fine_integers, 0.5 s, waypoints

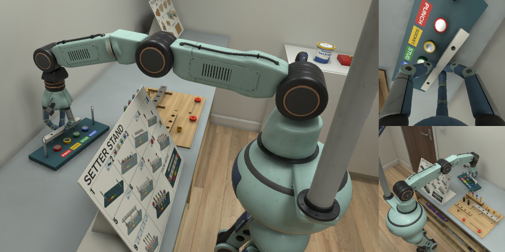R 704 -61 56, 0 2 -100, 97 -23 0, 13, tips 0 -20 147, 7 8 145, -10 8 144. Base. Camera 172 728 688, 10 -83 -56, -98 -18 10
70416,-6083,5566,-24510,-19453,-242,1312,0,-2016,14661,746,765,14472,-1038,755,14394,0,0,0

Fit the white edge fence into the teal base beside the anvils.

70332,-6062,4778,-24510,-19453,-246,6,0,-1330,14334,546,65,14272,-826,432,14243,7,1,0
